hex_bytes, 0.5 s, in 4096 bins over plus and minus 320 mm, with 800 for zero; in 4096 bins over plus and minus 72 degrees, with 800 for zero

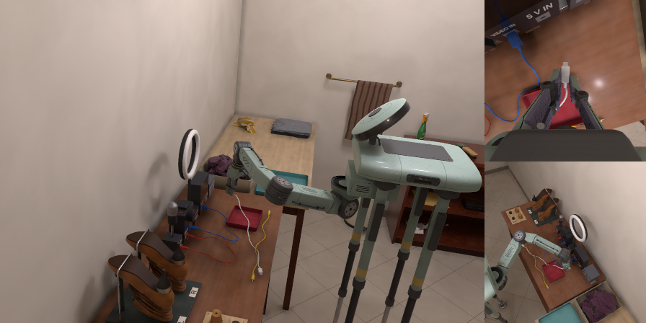R 22 1002 1817, -15 98 10, 55 1 83, 13. Base. Camera 1921, 3 42 91, 100 -8 0

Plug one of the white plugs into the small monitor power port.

97577A9A08727F65BCFFF800800800
